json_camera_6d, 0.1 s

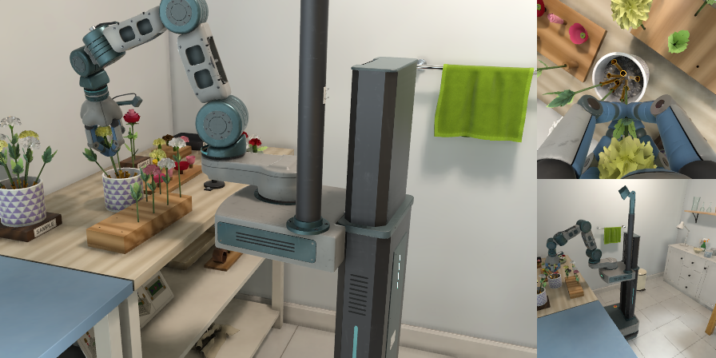R -434 -79 1543, 3 83 56, -56 47 -68, 0, tips 0 -9 155, 9 0 155, 0 7 155, -7 0 154. Base. Camera 1385, 1 -95 -31
{"arm": {"position": [-0.434, -0.079, 1.543], "rotation": [0.825, 0.293, -0.483, -0.564, 0.473, -0.677], "gripper": 0.000, "thumb": [0.000, -0.009, 0.155], "index": [0.009, 0.000, 0.155], "middle": [0.000, 0.007, 0.155], "ring": [-0.007, 0.000, 0.154]}, "base": [0.000, 0.000, 0.000]}

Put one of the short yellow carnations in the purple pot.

{"arm": {"position": [-0.432, -0.070, 1.550], "rotation": [0.825, 0.289, -0.486, -0.565, 0.473, -0.676], "gripper": 0.000, "thumb": [0.000, 0.010, 0.143], "index": [-0.020, 0.000, 0.134], "middle": [0.000, -0.021, 0.133], "ring": [0.021, 0.000, 0.133]}, "base": [0.000, 0.000, 0.000]}
